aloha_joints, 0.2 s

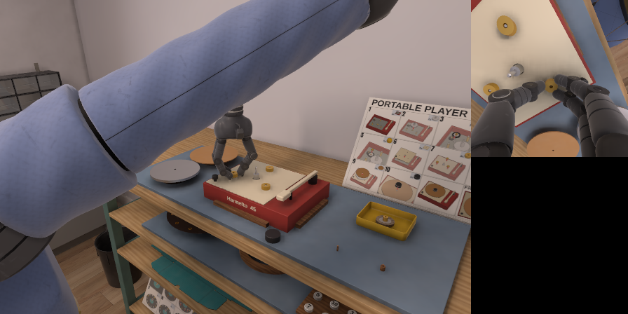R joints 118 26 -113 111 -72 20 32, 701 -64 87, -1 1 -100, -78 62 1, 14, tips 0 -19 175, 15 18 177, -15 17 177. Torso joints 569. Base. Camera 29 -657 506, 69 61 -39, 65 -76 -3
[2.058, 0.457, -1.969, 1.937, -1.249, 0.345, 0.552, 0.09, 0.000, -0.019, 0.175, 0.015, 0.018, 0.177, -0.015, 0.017, 0.177, 0.569, 0.000, 0.000, 0.000]

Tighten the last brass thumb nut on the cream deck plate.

[2.039, 0.464, -1.937, 1.937, -1.284, 0.338, 0.975, 0.00, 0.000, -0.013, 0.173, 0.015, 0.016, 0.176, -0.015, 0.011, 0.175, 0.568, 0.000, 0.000, 0.000]
